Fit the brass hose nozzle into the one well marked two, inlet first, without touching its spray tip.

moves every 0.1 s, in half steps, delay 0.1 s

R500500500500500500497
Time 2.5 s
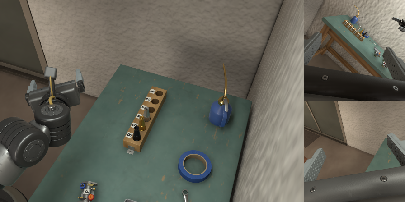C548 R439646402478529593596489526110e404648295 L305666488600507494498456410110e180690489

R505508506500504500500
R513522513498512502491
R527542525497522506500
R540560534495530509493
R547572539493536511500
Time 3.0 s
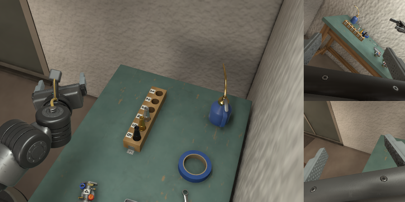C548 R442652405487530594598491517095e404650296 L304666488600507494498456410110e180690489

R551574539493540511493
R550574537493542511500
R550570535493542509494e518524516
R550568531491542509500
R549566527491542511493
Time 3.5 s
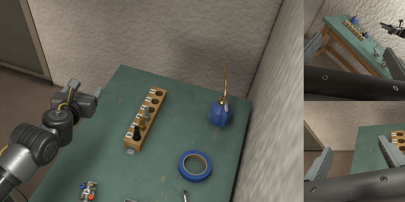C548 R455670414515535592599500483081e407655298 L305666488600507494498456410110e180690489

R549564525493542511500
R547560523493542511493
R546558519493542511500
R544556517493542511493
R542552513493542511500
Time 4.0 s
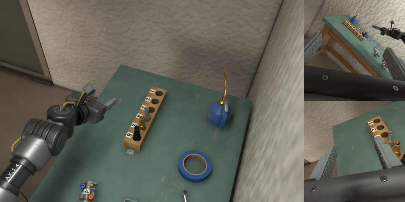C548 R467685420542544579586507450061e415656305 L305666488600507494498456410110e180689489

R540550512491542511494e547492547
R537546510491542509500
R537542508493542509493
R533540506493542511500
R530538503491542511493
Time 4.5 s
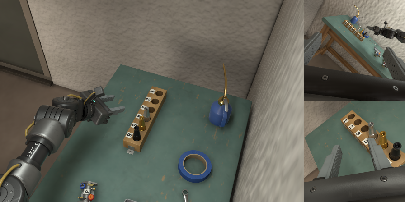C548 R476697422562552558563510423047e427654316 L305666488600507494498456410110e180690489

R528534503491542511500
R524530501491542511494
R522528500493542511500
R520524500493542511500
R516518498493536509500
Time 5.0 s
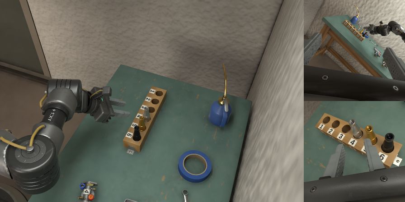C548 R483705422573562530531510405034e439648337 L305666488600507494498456410110e180690489

R510508499493526507500
R506504497494518505500
R504504498496514504500
R500508500496514504500e509486541 Le498500500
R502508502496514504500e507472547
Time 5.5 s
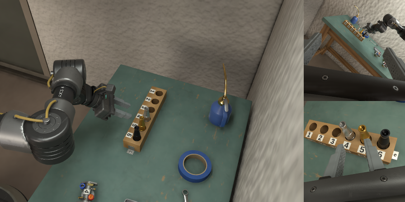C548 R485707422573566514512507401034e445646354 L305666488600507494498456410110e180690489

R504504502496520504500e507448560 Le500498500
R504504498495526507500e504434576
R506500495495530507500e499430585
R503502494493534509500e492430593
R502500496493534509500e488440590
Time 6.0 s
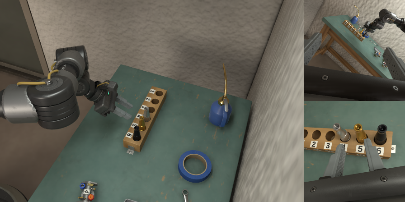C548 R486709422571570497492504400034e446634370 L305666488600507494498456410110e180689489

R500496498495528507500
R498496500497520506500
hold
R500500498498504502500
hold
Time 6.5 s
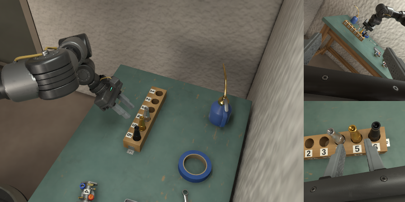C548 R486708422566573482474500403034e445626384 L305666488600507494498456410110e180690489

hold
hold
hold
R502506500
R508514499
R516528496500498500500
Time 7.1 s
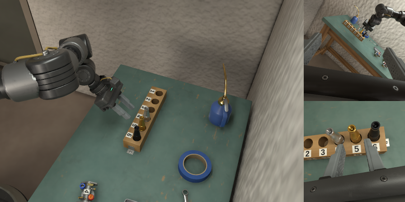C548 R486709422566573482474500404034e445626384 L304666488600507494498456410110e180689489

R524540495500496500500
R531548493
R537544492e507534489
R535538492e506536485
R531534491e506536485
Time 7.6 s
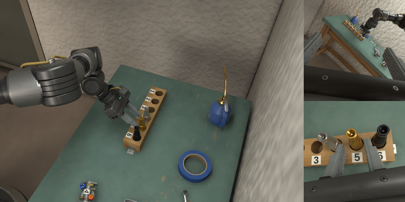C548 R493719420566573483475500403034e446632383 L305666488600507494498456410110e180689489

R521526494e505530487
R514516496e503520492
R508508497
R502502500
hold
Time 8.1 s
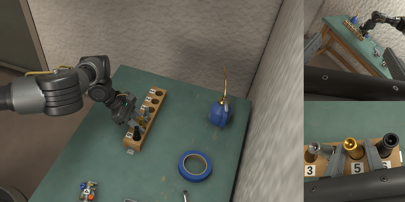C548 R498724419566573483475500403034e447638381 L305666488600507494498456410110e180689489

hold
hold
R500500500500500500482
hold
hold
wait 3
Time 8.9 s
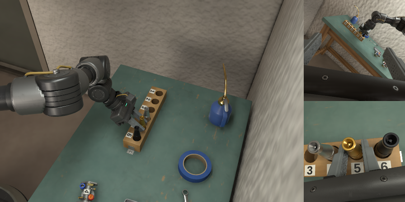C548 R498724419566573483475500403025e447638381 L305666488600507494498456410110e180689489

R500498500
R500492500
R500484500e501502492
R500468500e500500482
R500454498e500494478
R498430498
R498414500500498498500e498470478
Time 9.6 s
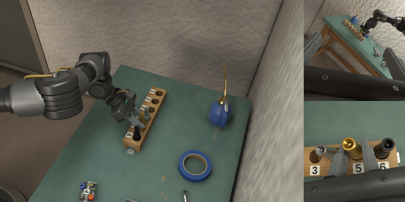C548 R498719419566574483475500403025e447638378 L305666488600507494498456410110e180690489

R500408502500486498500e496462462
R500416502500472500500e495472438
R500434502500466500500e496496428
R500456500500468498500e497514436
R500478500500480498500
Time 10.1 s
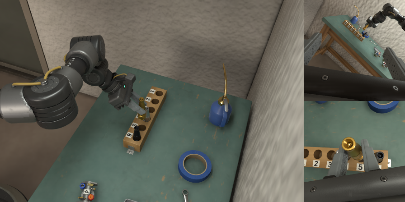C548 R497698419568574494491500400025e446632366 L304666488600507494498456410110e180690489

R500492502
hold
hold
hold
hold
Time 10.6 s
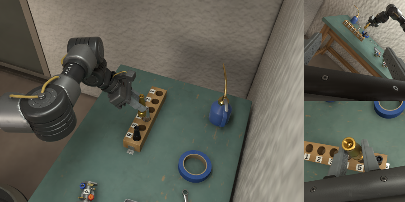C548 R498696419568573500500500400025e445634361 L305666489600507494498456410110e180689489

hold
hold
R498496498
hold
hold
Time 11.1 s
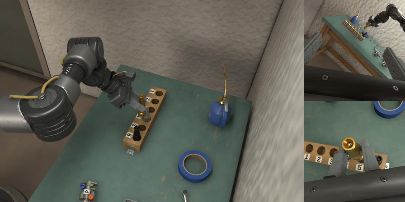C548 R498696419568573500500500400025e445634361 L305666489600507494498456410110e180689489

hold
hold
R503498512500496500500
R509498527500492500500
R518498550500488500500
R526498572500486500500e503490548
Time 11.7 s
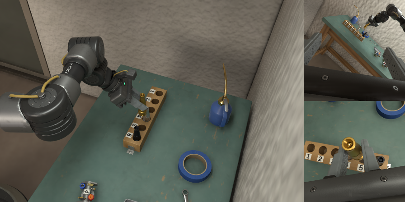C548 R498696421568573502502500400025e446633362 L305666488600507494498456410110e180689489

R532500593500484500500e503494566
R535504603500484500500e500496576
R535522601500484500500e501512578
R530542587500484498500e500520570
R521564560502486498500
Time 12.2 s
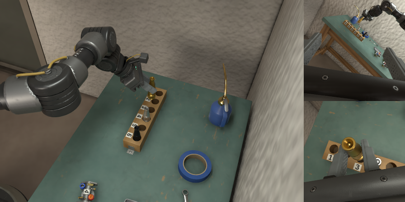C548 R507697443567574510514500401025e446632379 L305666488600507494498456410110e180689489

R512570535502488500500
R506558513502492500500
R500538504502494500500e504528496
R498518498
R500506496500498500500
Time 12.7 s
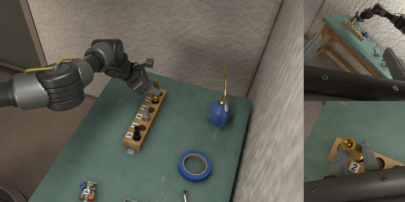C548 R510712452566573516523500403025e446639386 L305666488600507494498456410110e180689489

R500498500
hold
R498498500
hold
hold
R498498500
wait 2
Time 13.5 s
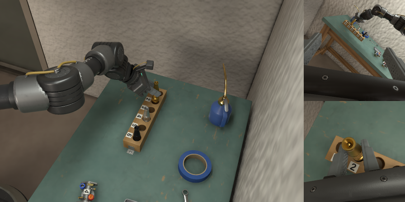C548 R510713452566573516524500403025e447640385 L305666488600507494498456410110e180690489

R498504500
R498508500
R500508500
R500506500
R500506500
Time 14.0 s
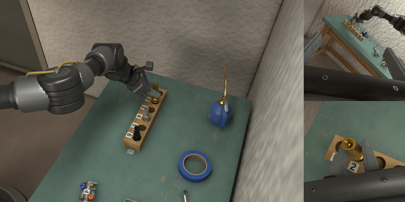C548 R510715452566573516524500403025e447640385 L305666488600507494498456410110e180690489

R498506498
R498506498
R498506500
R500510500
R500514500
